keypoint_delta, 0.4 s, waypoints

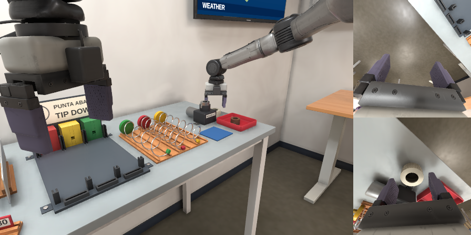R 176 289 975, -1 100 0, 100 1 -6, 71. L -135 97 254, 0 100 0, 35 0 94, 94. Base. Camera 343, -1 34 94, 100 2 0

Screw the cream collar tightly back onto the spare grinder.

R498535499530501498474500501 L500500500 B500500500
